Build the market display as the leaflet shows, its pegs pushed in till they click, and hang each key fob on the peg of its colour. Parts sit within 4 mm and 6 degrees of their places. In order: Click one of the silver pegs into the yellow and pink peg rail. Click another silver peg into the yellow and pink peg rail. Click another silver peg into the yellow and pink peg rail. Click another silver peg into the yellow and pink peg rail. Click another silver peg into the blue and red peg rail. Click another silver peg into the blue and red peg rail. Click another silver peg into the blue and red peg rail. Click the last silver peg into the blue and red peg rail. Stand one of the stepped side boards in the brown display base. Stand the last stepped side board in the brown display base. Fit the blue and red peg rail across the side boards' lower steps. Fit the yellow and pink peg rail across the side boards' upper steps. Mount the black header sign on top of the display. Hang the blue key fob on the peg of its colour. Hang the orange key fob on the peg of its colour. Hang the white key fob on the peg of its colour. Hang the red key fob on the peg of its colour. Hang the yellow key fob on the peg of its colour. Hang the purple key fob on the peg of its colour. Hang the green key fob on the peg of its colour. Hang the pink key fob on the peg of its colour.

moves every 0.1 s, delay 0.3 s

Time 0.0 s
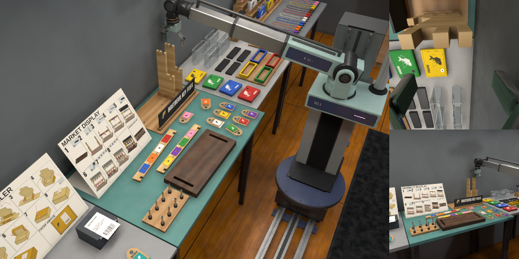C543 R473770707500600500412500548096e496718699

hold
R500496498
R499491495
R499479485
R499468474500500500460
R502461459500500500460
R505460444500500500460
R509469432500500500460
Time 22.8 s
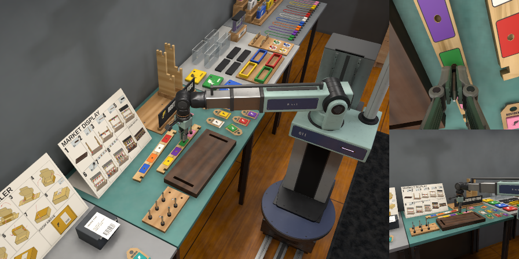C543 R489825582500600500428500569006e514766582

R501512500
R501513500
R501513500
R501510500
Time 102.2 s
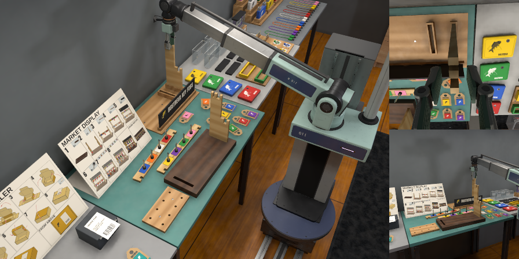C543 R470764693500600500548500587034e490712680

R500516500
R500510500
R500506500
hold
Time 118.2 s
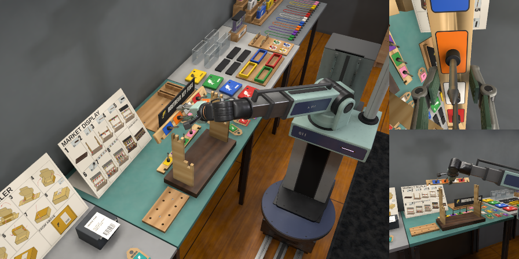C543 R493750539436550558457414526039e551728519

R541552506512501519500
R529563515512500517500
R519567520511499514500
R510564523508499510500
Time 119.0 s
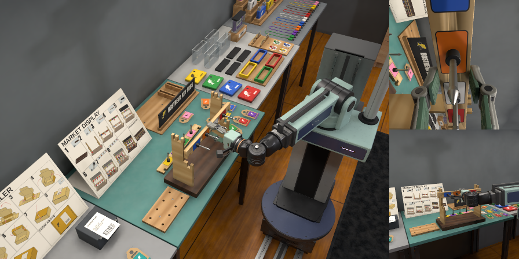C543 R519774540425503566498400502039e581769518

R499512505
R499506503
hold
hold
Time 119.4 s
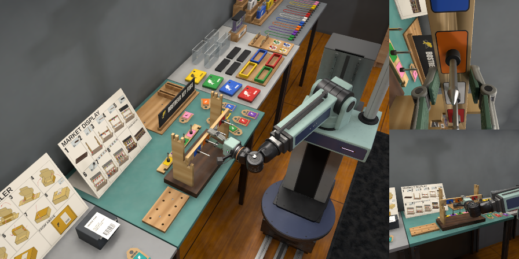C543 R519787545424499566500400500039e581781522

hold
R501500500
hold
R501501499
R501502499
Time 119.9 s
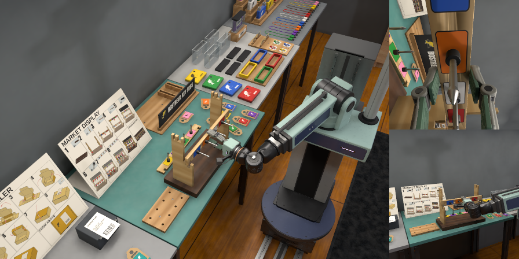C543 R519788545425500566500400500039e581782523

R501504499
R501505500
R500506500
R500506500
R500507500
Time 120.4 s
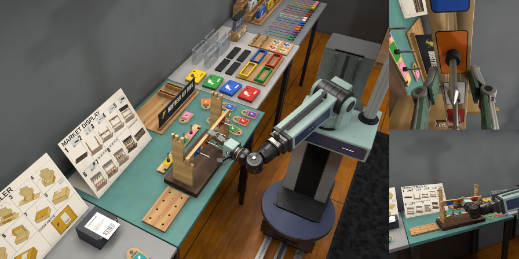C543 R519789545425500566500400500039e581783523

R500507500501501500500
R500507500
R500507500
R500507500500500500500
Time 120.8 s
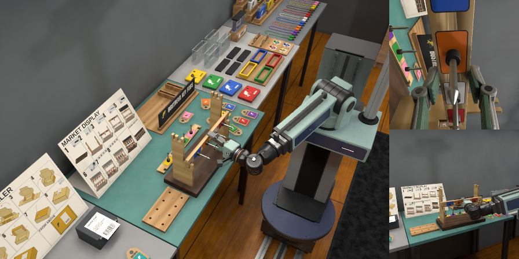C543 R519791545425500566500400500039e581784523

R500506501
R500506500
R500507501
R500507500
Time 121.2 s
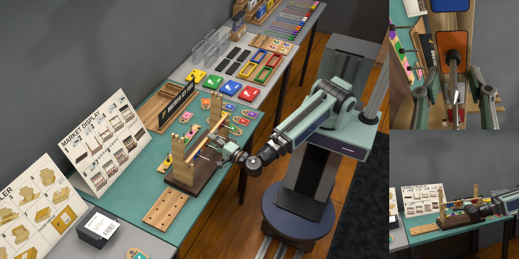C543 R519793545425499566500400499039e581786522

R500507500
R500507500
R500507500
R500507500
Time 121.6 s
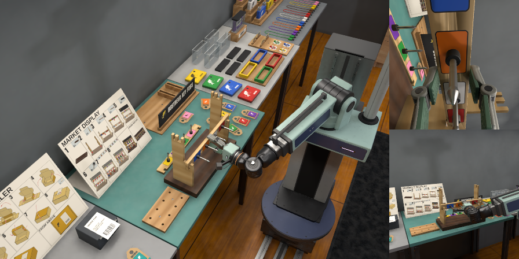C543 R519795545425499566500400499039e581788522

R500506500
R500506500
hold
hold
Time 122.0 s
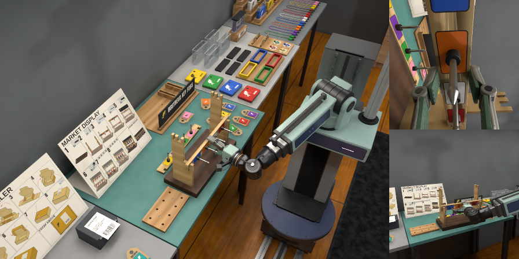C543 R519798545425499566500400499039e581790522

hold
hold
R500501500500500500515
hold
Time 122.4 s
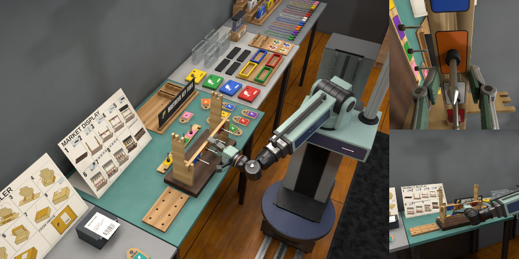C543 R519799545425499566501400499039e581791522

hold
hold
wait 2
R503500498
R508500495
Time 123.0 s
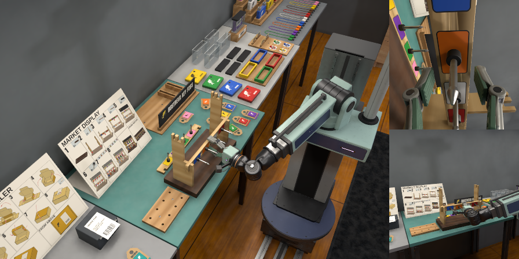C543 R519799545425499566501400499054e581791522

R518499489
R530498482500501499500
R536492478498504495500
R538483477495508489500
R529474481491511482500
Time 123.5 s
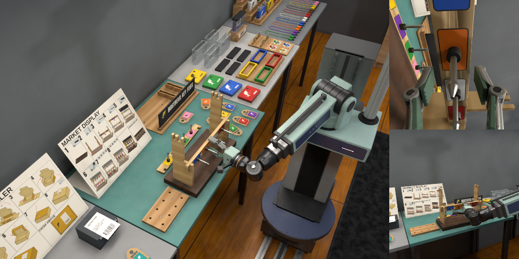C543 R521799544425499566501400499054e582791521

R515467487487511477500
R499464495484510473500
R481464504482507472500
R467467512480505471500
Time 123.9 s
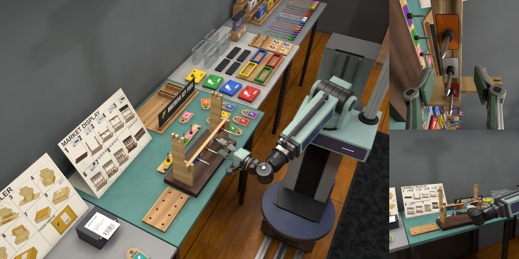C543 R532795537429508570492400504054e589784514

R454473518479502471500
R445481522478500471500
R438490525478498471500
R434500527477496471500
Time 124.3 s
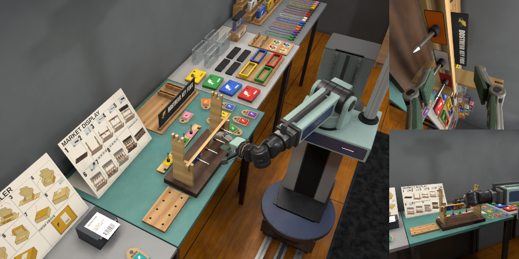C543 R529785537444541572464409523054e580761513

R432510527477495472500
R432520527477495472500
R434528525478494473500
R438537523478494473500
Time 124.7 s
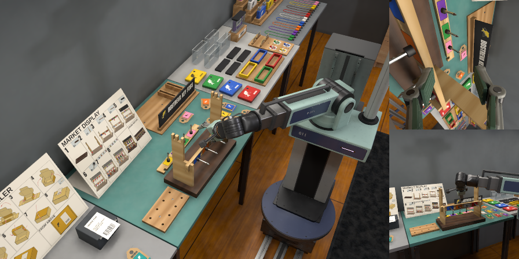C543 R512780544462572558439433542054e555743523

R444545521478494473500
R452551518480494475500
R463554514484495481500
R474551510489496487500
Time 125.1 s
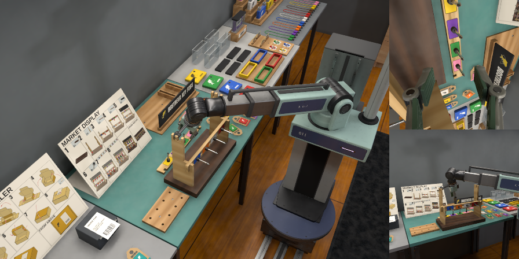C543 R491788552484592537420466550054e523739539

R486541506493498493500
R493530503
R497519501
R499512500
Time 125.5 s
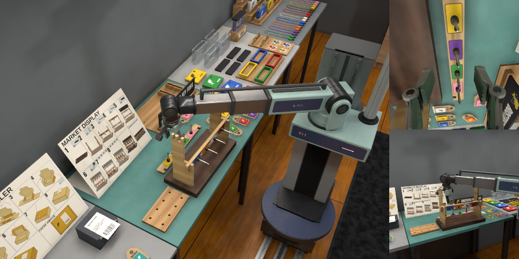C543 R478804557505598518413495549054e499749551

hold
hold
R500501500
hold
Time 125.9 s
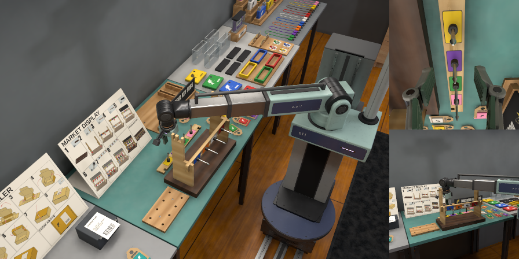C543 R476812558508599515413500549054e496756553

hold
R500506500500500499500
R500514500
R500524500
R500531500
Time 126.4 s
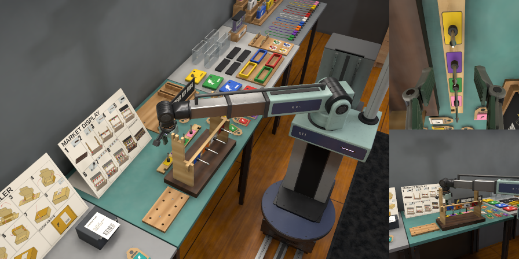C543 R476813558508599515413499549054e496757553

R500535500
R500536500
R500533500
R500527500
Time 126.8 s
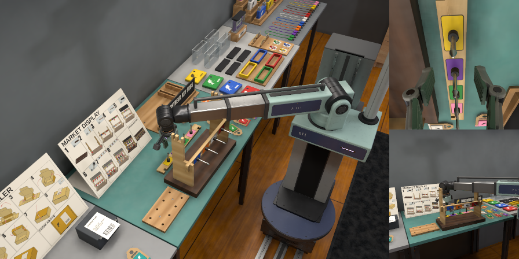C543 R476820558509598515413500549054e495762553

R500520500
R500513500
hold
hold
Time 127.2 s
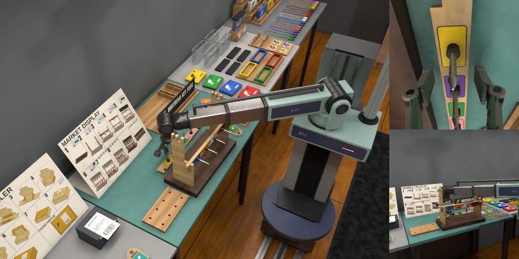C543 R476830558509598515413500549054e495771553

hold
R500500500500500500474
hold
hold
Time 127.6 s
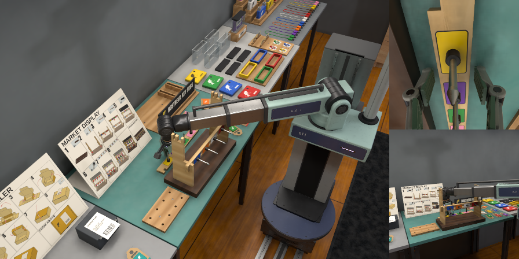C543 R476832558509598515413500549054e495774553

hold
hold
hold
hold
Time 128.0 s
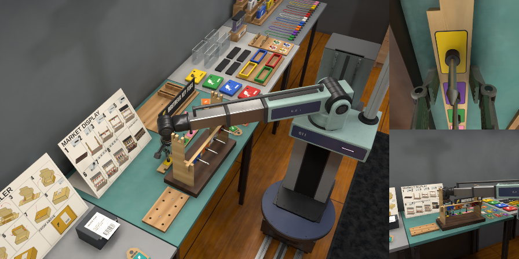C543 R476832558509598515413500549039e495774553

hold
R500494500
R500487500
R500477500502500502500
R500469500504499505500
R499461500507499510500
R499455501510499515500
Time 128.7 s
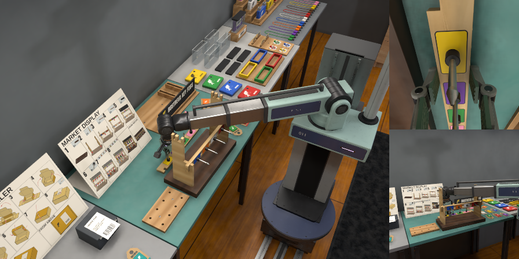C543 R476830558508599515413500549039e495773553

R500451501512500518500
R500449500513500520500
R501446499514500521500
R501443498514499522500
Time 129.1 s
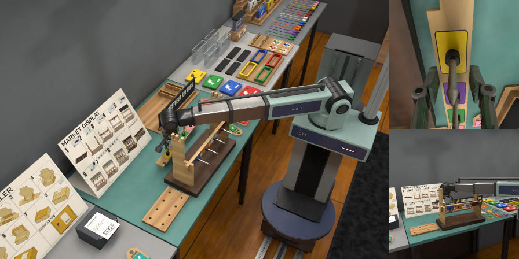C543 R475819558498598522413487547039e500764551

R502439497514499523500
R503437496513500523500
R505435495513500522500
R507436494513501522500
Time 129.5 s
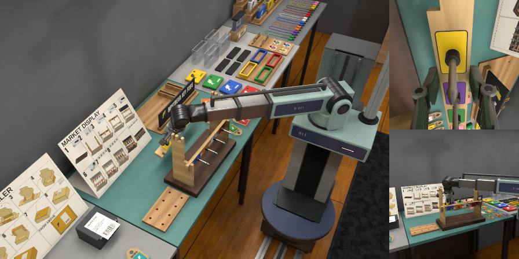C543 R476802558476590535419462543039e512753545

R509437491513500522500
R511440489513501523500
R514444487513500523500
R516448485513501523500
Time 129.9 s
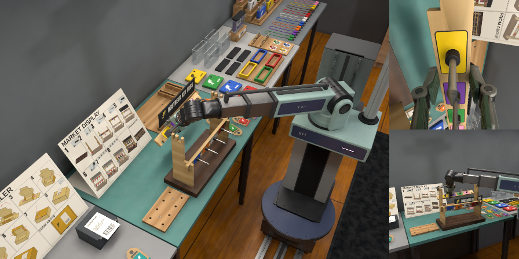C543 R477782557456577547431438537039e524743538

R519453483512501523500
R521458480512501523500
R523464478512501523500
R525471476512500523500
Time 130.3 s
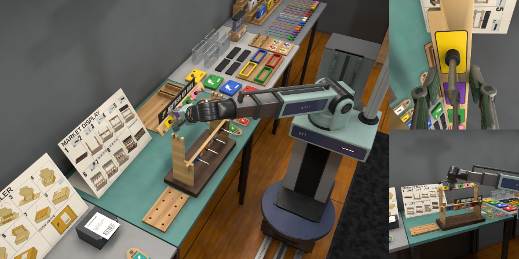C543 R481765552440557556449419527039e537737531

R528480475513500523500
R529488474513500522500
R528497476512501521500
R525503478511501518500
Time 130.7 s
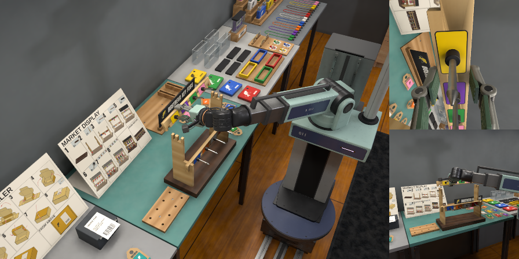C543 R488754546429533563471406517039e549738523

R520508483508500514500
R515510487507500509500
R510509493504500506500
R506507496
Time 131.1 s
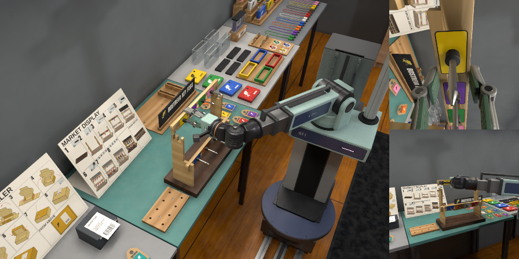C543 R498753537425507566494400504039e561751514

R503505498
R501502499501500500500
hold
R500500500
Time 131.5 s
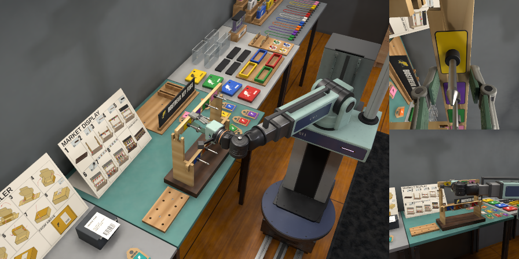C543 R500755536425501566500400501039e563755513

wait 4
R501499501
hold
hold
hold
R501501501
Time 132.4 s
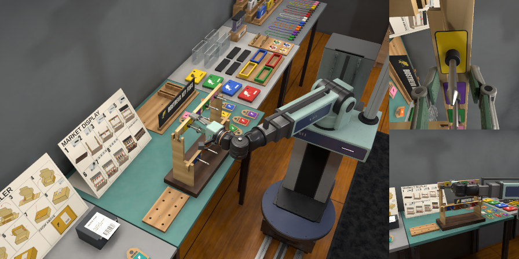C543 R500756535425500566500400500039e563756513

R501502501501500500500
R501503501
R501504500
R501506500
R500507500
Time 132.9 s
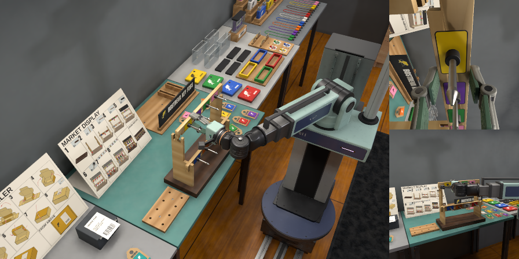C543 R501756536425500566500400500039e564756513

R500507500
R500507500
R500507500
R500508500
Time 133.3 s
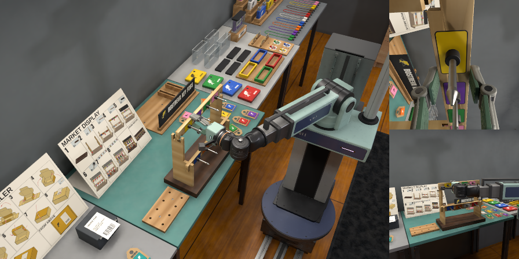C543 R501758536425500566500400500039e564758513

R500508500
R500508500
R500507500
R500507500
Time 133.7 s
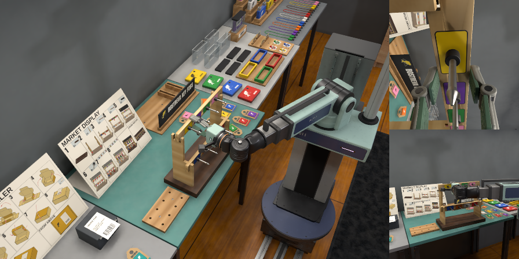C543 R501760536425500566500400500039e564760513

R500508500
R500508500
R500508500
R500507500
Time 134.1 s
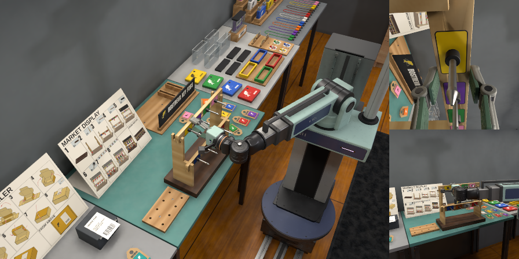C543 R501763536425500566500400500039e564762513

R500507500
R500506500
hold
hold
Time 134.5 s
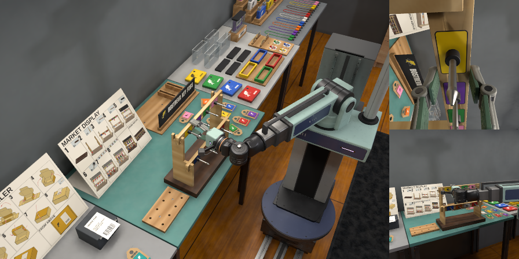C543 R501765536425500566500400500039e564764513

hold
R501501500500500500515
hold
hold
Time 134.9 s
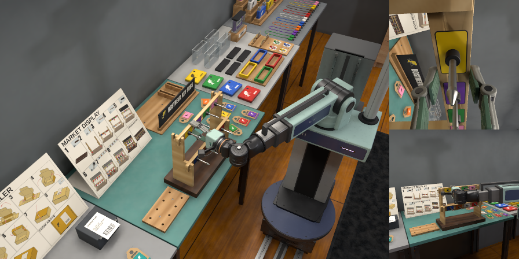C543 R501767536425500566500400500039e564765513

R500500500
R501500500
R505500497
R513500492
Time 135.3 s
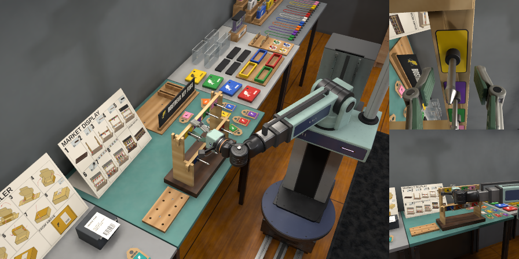C543 R501767536425500566500400500054e564765513

R526499485500500499500
R538497479499500498500
R547489481497500494500
R550480488493501489500
R543470505489501483500
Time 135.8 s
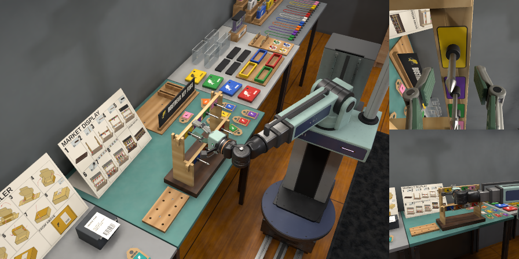C543 R504767534425500566500400500054e567765512

R532463521485501478476
R517460540483500476500
R505461555481500475500
R493468566481499477500
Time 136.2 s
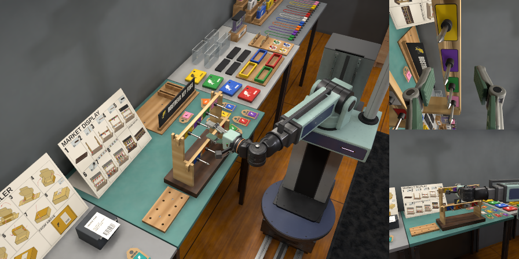C543 R520760530426514566488401508054e581751511

R485476572481498478500
R479486575481497481500
R475494576482497482500
R473501576482497484500
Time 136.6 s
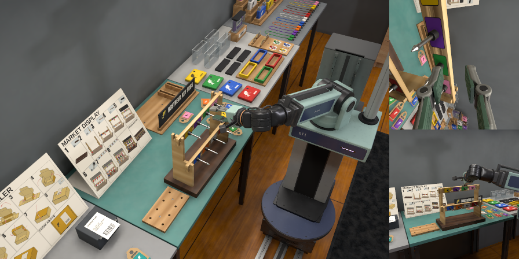C543 R522750544433542561465410525030e579733524

R471508575483497484500
R470514574483497485500
R469519573484496486500
R468524571484496486500
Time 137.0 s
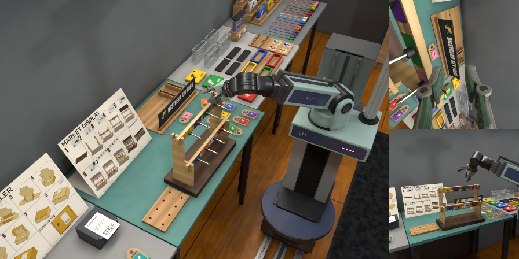C543 R515747568443567548447425540030e569719548

R468528570485495487500
R468532568485495487500
R469535567485495487500
R469539565485495487500
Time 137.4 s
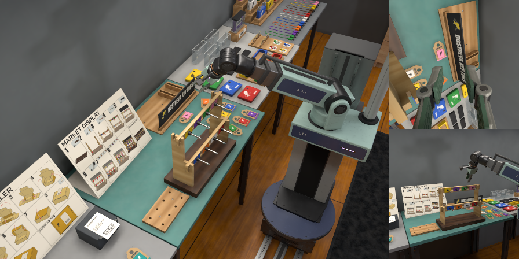C543 R505752590453582533434443550030e555715573

R470542563485495487500
R470546561484494487500
R472550559484494487500
R473554556484493487500
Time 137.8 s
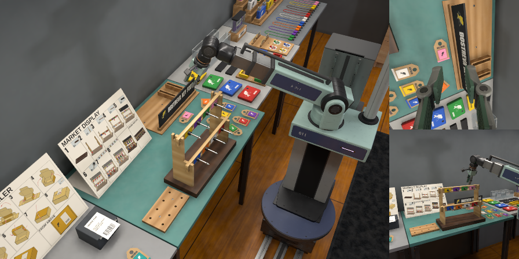C543 R495763611465592516425462554030e539718598

R475558552484493487500
R478559544487494489500
R483557535489495492500
R489549523493497495500
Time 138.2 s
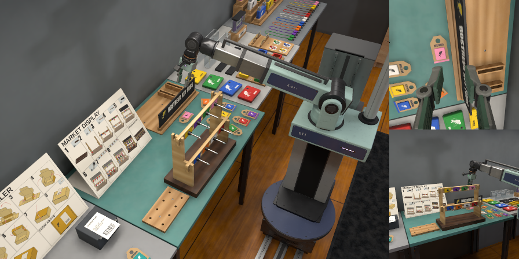C543 R486778630478598497417483553030e522728623

R494538514496498497500
R496525507
R498516503
hold
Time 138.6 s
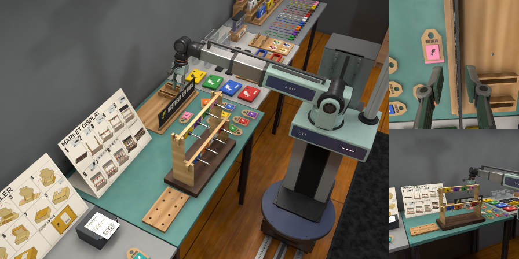C543 R480796642489598483413498549030e510742642

R500505501
hold
R500501500
hold
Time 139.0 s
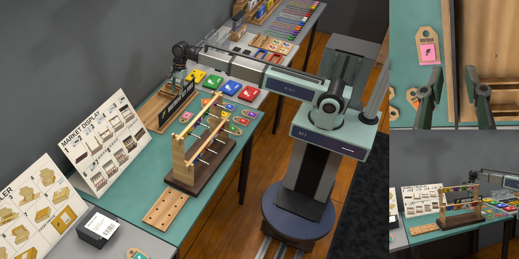C543 R479802644490598482412500548030e508748644

hold
R500506499
R500513499
R500522499
R500528499
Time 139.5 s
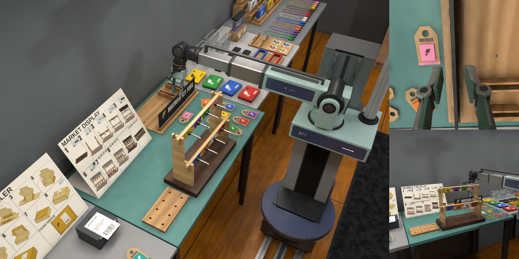C543 R479803644490598482413500548030e508749644

R500528499
R500525499
R500518500
R500512500
